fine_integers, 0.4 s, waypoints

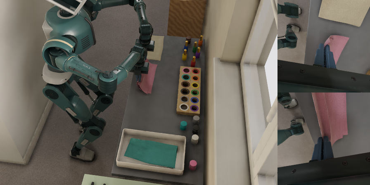R 422 -82 76, 0 1 -100, 100 1 0, 2. L 426 111 73, -1 1 -100, 100 2 -1, 2. Base. Camera 642 -1345 1399, -11 66 -75, 99 17 0
42250,-8183,7617,-22074,-22223,-75,243,42555,11146,7255,-21881,-22348,95,234,0,0,0

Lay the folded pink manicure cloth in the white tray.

43602,-8153,18223,-24068,-20162,124,0,47285,11076,17999,-23776,-20326,45,28,2,2,0
